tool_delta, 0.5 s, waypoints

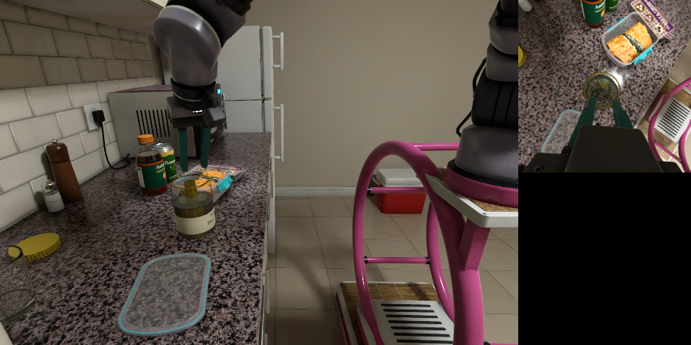R -134 174 517, -18 92 35, 88 -1 47, 28. Camera 1254, -1 36 93, 100 3 0

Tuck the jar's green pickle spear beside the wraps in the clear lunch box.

R512494511495502511500
